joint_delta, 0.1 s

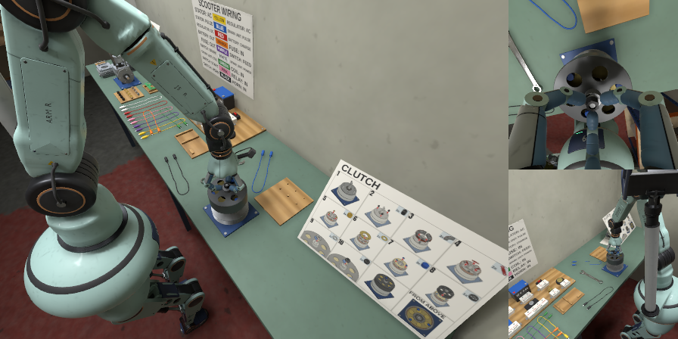R joints 16 12 132 4 30 115, 325 -98 147, 0 0 -100, -70 -71 0, 26, tips 0 -20 133, 18 9 132, -21 10 135. Torso joints 289. Base. Camera 109 -535 736, 41 55 -73, 79 -61 -2

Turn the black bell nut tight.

R498501501498498243498t500500500i500500500m503500499 B500500500
